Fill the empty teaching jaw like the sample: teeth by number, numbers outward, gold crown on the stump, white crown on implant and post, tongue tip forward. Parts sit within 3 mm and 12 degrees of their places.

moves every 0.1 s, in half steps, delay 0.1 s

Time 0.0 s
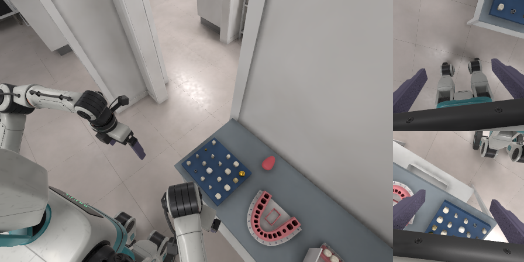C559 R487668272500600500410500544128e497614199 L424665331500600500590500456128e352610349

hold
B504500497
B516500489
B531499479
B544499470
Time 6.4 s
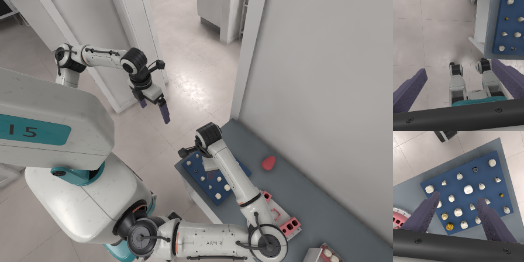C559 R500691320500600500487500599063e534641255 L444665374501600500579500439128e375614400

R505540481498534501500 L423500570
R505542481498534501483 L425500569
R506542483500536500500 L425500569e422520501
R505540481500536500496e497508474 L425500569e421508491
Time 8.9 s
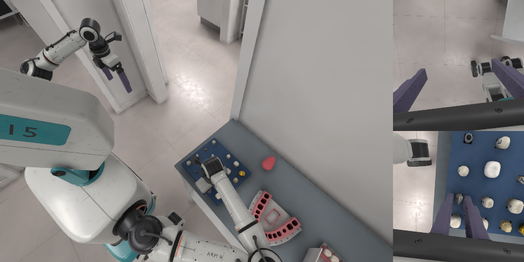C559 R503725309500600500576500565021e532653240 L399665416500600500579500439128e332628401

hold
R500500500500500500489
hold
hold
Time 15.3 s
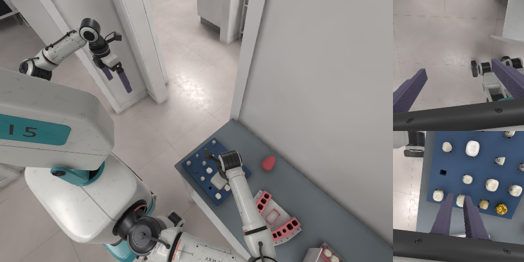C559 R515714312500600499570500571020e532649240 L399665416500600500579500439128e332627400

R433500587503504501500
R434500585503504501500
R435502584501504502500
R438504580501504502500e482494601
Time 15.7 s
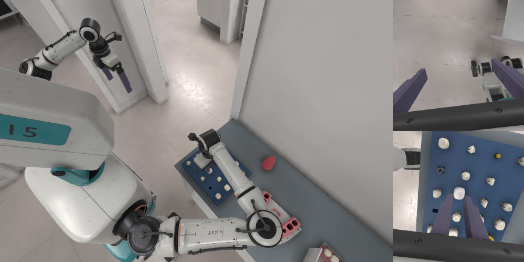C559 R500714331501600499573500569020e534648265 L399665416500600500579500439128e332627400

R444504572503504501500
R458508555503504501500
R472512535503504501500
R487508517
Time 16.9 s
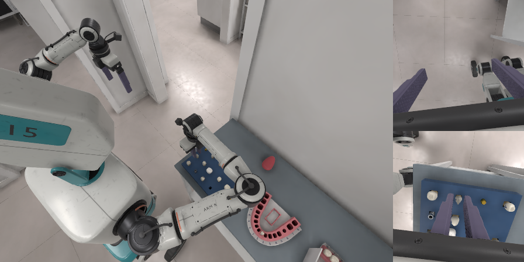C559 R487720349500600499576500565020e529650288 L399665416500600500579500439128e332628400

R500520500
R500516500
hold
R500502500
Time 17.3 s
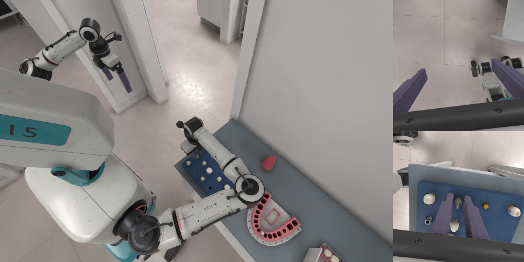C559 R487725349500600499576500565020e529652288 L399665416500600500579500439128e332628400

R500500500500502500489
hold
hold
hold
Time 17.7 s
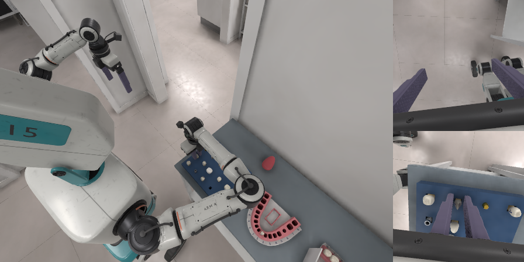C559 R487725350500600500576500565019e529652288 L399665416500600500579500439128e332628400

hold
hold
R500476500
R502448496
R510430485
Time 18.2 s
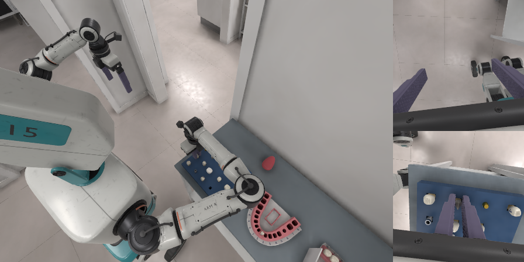C559 R487723350500600499576500565013e529652288 L399665416500600500579500439128e332628400

R523426468500502500500
R542446445
R558476425500502500500e522488406
R566494415500504500500e520496387
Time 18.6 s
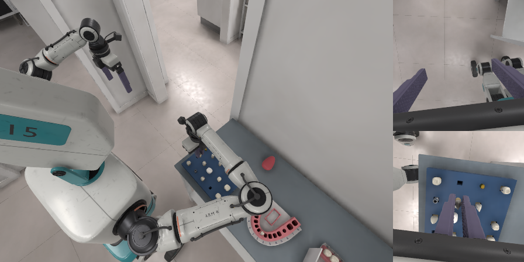C559 R492709342500600500577500564013e532646278 L399665416500600500579500439128e332628400

R567500413498504501500
R565500414497504499500
R565500414497504499500
R567502413
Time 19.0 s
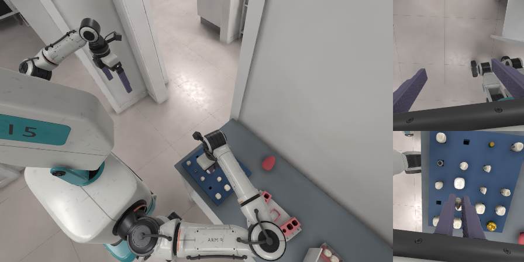C559 R507708323500600501579500562013e534646253 L399665416500600500579500439128e331627400

R567502413500504500500
R565500414499504498500
R565500414497504499500
R568500414
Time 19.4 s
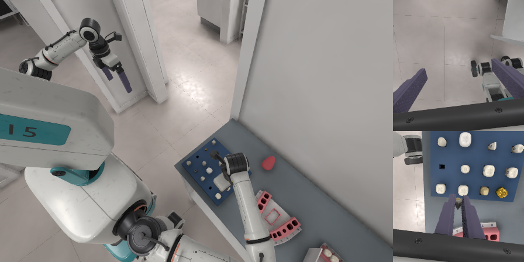C559 R521708304500600501580500560013e529649229 L399665416500600500579500439128e331627400

R568500414499504498500
R565502414499504498500
R564502415499504498500
R562504420e463508457
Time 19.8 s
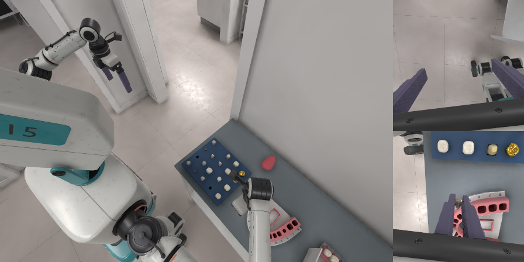C559 R536708285499600501582500558013e519650212 L399665416500600500579500439128e331627400

R556508428500504500500e469510467
R542514448e478508478 Le500502500
R525516467499504498500
R512510484
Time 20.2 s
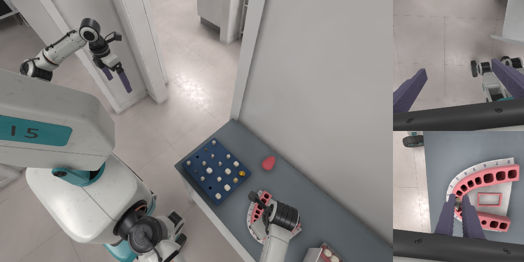C559 R548710269499600501583500555013e512652204 L399665416500600500579500439128e332628400

R504504495
hold
hold
R498516501498500501500
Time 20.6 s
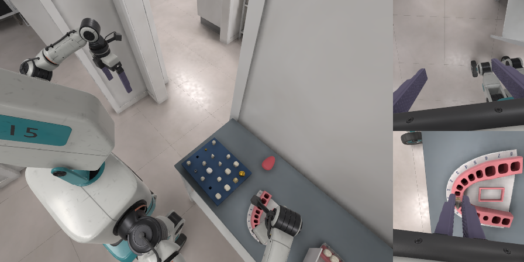C559 R549712267500600501584500554013e511652203 L399665416500600500579500439128e332628400

R497532502
R497538499
R500536500
R500532500
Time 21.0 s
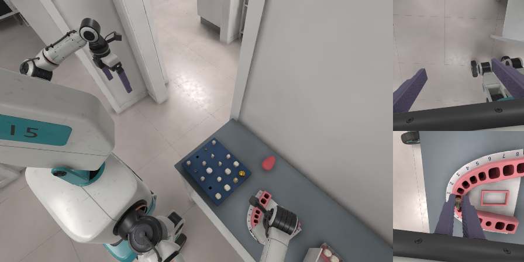C559 R549718267499600500584501554013e511652203 L399665416500600500579500439128e332628400

R500528500
R500522500
R500514500
R500506500
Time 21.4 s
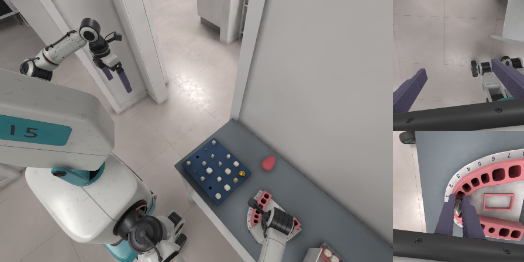C559 R549724267499600500584501554013e511652203 L399665416500600500579500439128e332628400

R500502500
hold
hold
R500502500500500500510
R500502500500500500506
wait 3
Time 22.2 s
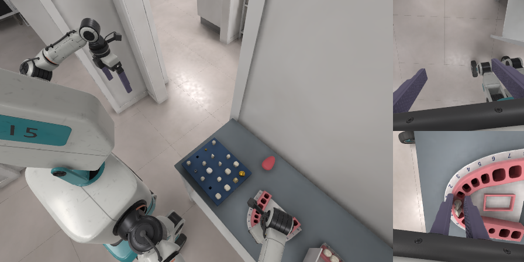C559 R549724268500600500584500554023e511652203 L399665416500600500579500439128e332628400

hold
R500488500
R500468500
R493456516500498500500
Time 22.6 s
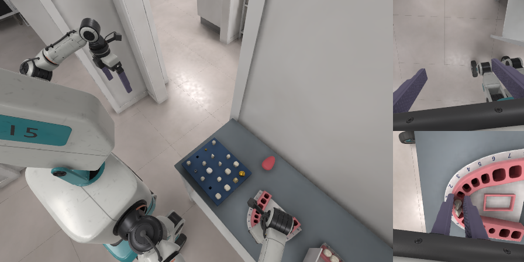C559 R549723267500600500584500554019e511652203 L399665416500600500579500439128e332628400

R480456542
R469468566500496500500
R460486583498494501500
R455496591
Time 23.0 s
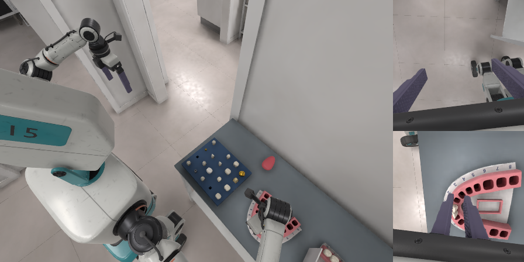C559 R545715276500600500583500556019e515651207 L399665416500600500579500439128e332628400

R455500591500496500500
R456500592503494501503e543490570 Le501500502
R456500592
R458500591500496500500
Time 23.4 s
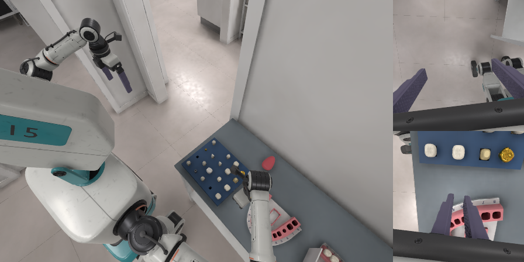C559 R535714296500600499581501559019e526651222 L399665416500600500579500439128e332628400

R455502591500496500500
R456500592503496501500
R455500591503496501500
R458502587500494500500e513490594
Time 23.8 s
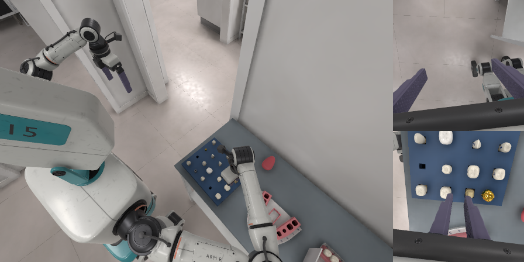C559 R526714316500600499579501561022e533649242 L399665416500600500579500439128e332628401

R463504579
R470508564503496501500
R478512545503496501500
R488510528502496499500
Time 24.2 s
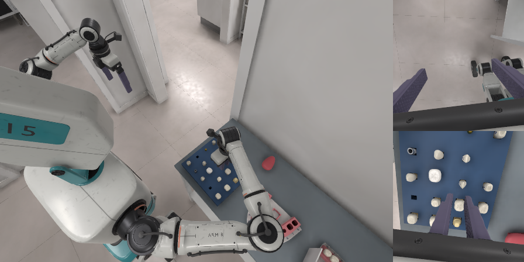C559 R518715333500600499577501564022e535648261 L399665416500600500579500439128e332628401

R494504510
hold
R500500500
hold
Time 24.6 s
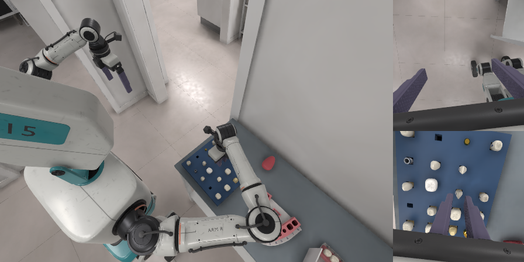C559 R516716337500600499576500565022e535649265 L399665416500600500579500439128e332628401

R500508500501500502500
R502524499
R502534499
R500532500
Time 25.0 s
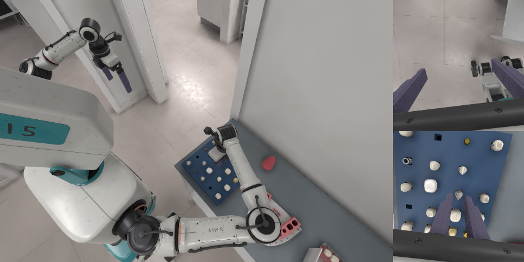C559 R516719337499600500576501565022e535650264 L399665416500600500579500439128e332628401

R499524498
R500518500
R500512500
hold
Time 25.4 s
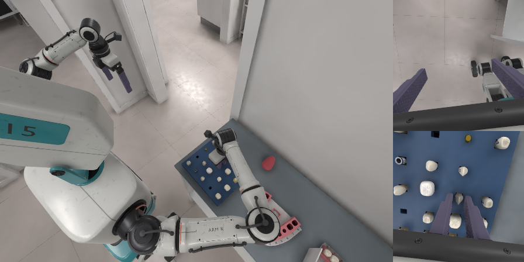C559 R516725337499600500576500565022e535652264 L399665416500600500579500439128e332628401

hold
R500500500502500499488
hold
hold
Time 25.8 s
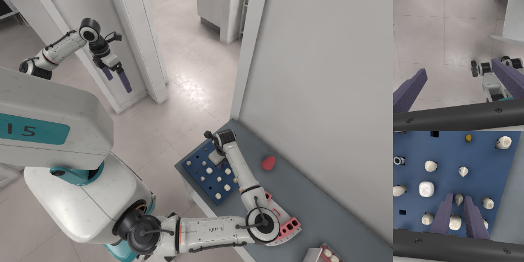C559 R516725337500600500576500565022e535653264 L399665416500600500579500439128e332628401

hold
hold
hold
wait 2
R500476500
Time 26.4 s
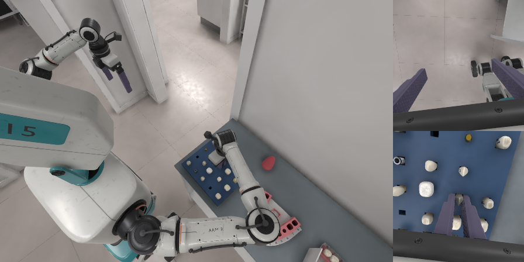C559 R516725337500600501576500565015e535653264 L399665416500600500579500439128e332628401

R502450499
R506432487498496501500
R514426473498490501500
R529444446500486500500
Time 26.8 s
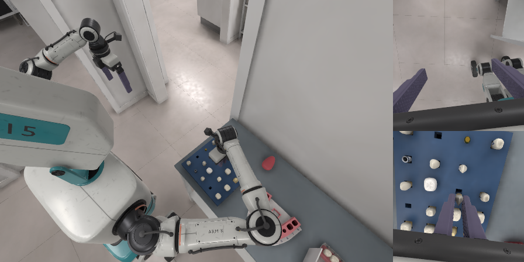C559 R517716336500600501575500566015e535649262 L399665416500600500579500439128e332628401

R543470422500484500500
R549490409498484501500
R551498408498486501500
R551500408497486499500
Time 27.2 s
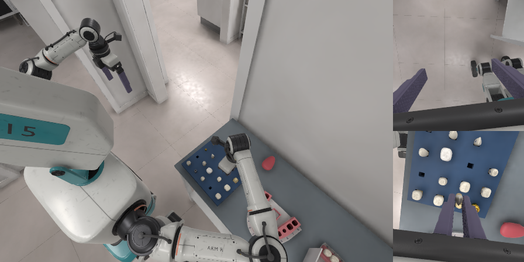C559 R525708320499600501567500574015e534648245 L399665416500600500579500439128e332628401

R550500406497484499500
R550500406499484498500
R549500409500484500500
R549500409498484501500
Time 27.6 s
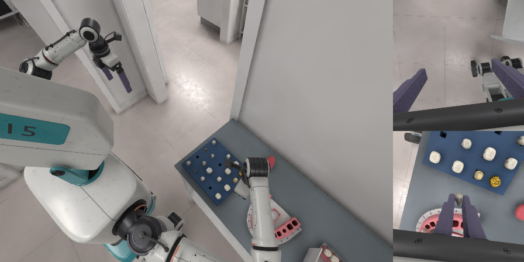C559 R536708300499600501558500582015e527649225 L399665416500600500579500439128e331628401

R550500406497484499500
R550502406499486498500e460510442
R549502409499486498500e462512450
R546504416499484498500e466512462 Le500502500
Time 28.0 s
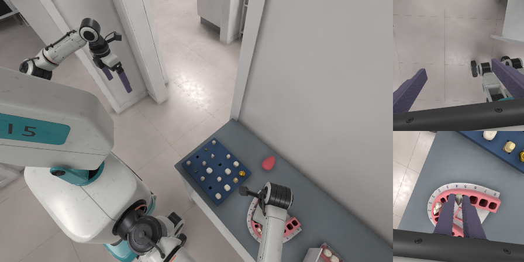C559 R547708279499600501547500588015e518651211 L399665416500600500579500439128e332628401

R540506426499484498500
R531512445499484498500
R518518464497486499500
R509512483497492499500
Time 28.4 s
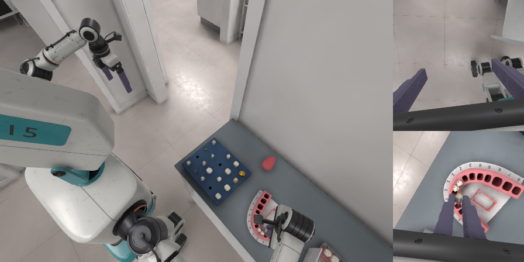C559 R555710263500600501536500593015e511652203 L399665415500600500579500439128e332628401

hold
R500500500500500500500
hold
R500502500
R501516502
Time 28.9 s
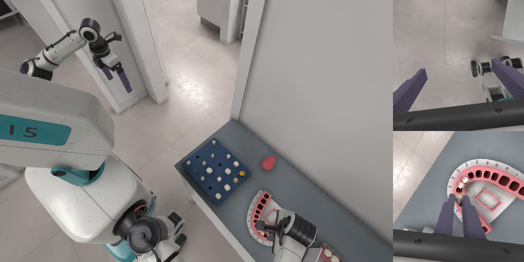C559 R557711261500600500533500594015e511652203 L399665416500600500579500439128e332628401

R501532502502498499500
R501540502
R500538500
R498534501
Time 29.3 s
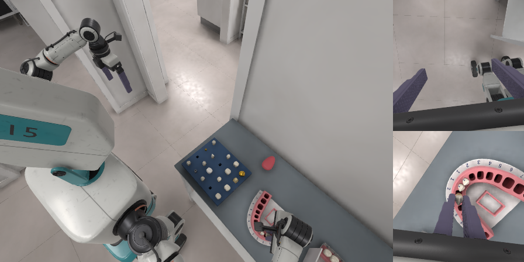C559 R557718261500600500532500595015e510652202 L399665416500600500579500439128e332628401

R498530501
R501522502
R500516500
hold
